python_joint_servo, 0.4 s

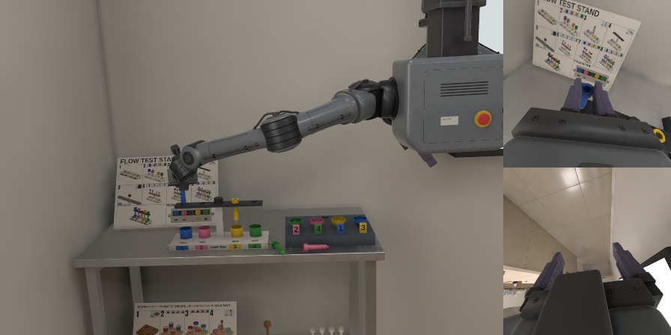R joints 127 -20 -108 117 -72 46 135, 214 -22 255, -11 -57 -81, 98 -18 0, 94. L joints 104 131 -112 73 -24 38 -120, 203 850 225, 89 17 -42, 18 -98 0, 24. Torso joints 507. Camera -1440 618 606, 98 -1 -20, -2 -100 -5
right.servo_j([2.219, -0.355, -1.888, 2.035, -1.262, 0.809, 2.348])
right.gripper.move(0.094)
left.servo_j([1.819, 2.281, -1.958, 1.270, -0.421, 0.657, -2.089])
left.gripper.move(0.024)
torso.move(0.507)

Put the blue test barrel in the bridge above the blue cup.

left.servo_j([1.877, 2.271, -2.040, 1.228, -0.391, 0.667, -2.121])
left.gripper.move(0.020)
